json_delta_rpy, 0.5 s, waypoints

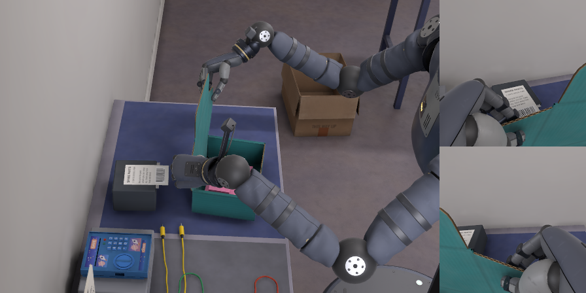R 650 -194 189, 7 70 -71, 100 -10 0, 1, tips 15 38 125, 21 53 126, 4 54 125, -12 53 122, -28 53 109. L 662 105 190, 1 -71 -71, -100 -2 0, 1, tips 15 -36 125, 21 -53 126, 4 -53 126, -12 -53 122, -28 -53 109. Base. Camera 519 1294 1249, 5 -77 -64, -99 -11 5

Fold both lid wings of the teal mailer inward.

{"right": {"position": {"x": -15.3, "y": 3.4, "z": -0.8}, "rotation": {"roll": 0.4, "pitch": 0.0, "yaw": -20.6}, "grip": 0.00, "thumb": {"thumb_x": 1.0, "thumb_y": 18.0, "thumb_z": -6.0}, "index": {"index_x": -0.9, "index_y": -5.2, "index_z": -2.6}, "middle": {"middle_x": 0.0, "middle_y": -4.0, "middle_z": -2.0}, "ring": {"ring_x": -0.1, "ring_y": -3.1, "ring_z": -1.9}, "little": {"little_x": 0.1, "little_y": -1.9, "little_z": 0.0}}, "left": {"position": {"x": -16.3, "y": -2.3, "z": -0.3}, "rotation": {"roll": 0.0, "pitch": -0.1, "yaw": 20.4}, "thumb": {"thumb_x": 1.1, "thumb_y": -16.1, "thumb_z": -5.1}, "index": {"index_x": 0.0, "index_y": 5.0, "index_z": -3.1}, "middle": {"middle_x": 0.1, "middle_y": 3.8, "middle_z": -2.3}, "ring": {"ring_x": 0.0, "ring_y": 2.7, "ring_z": -0.7}, "little": {"little_x": 0.8, "little_y": 1.9, "little_z": 0.0}}, "base": {"forward": 0.1, "left": 0.0, "turn_left": 0.0}}
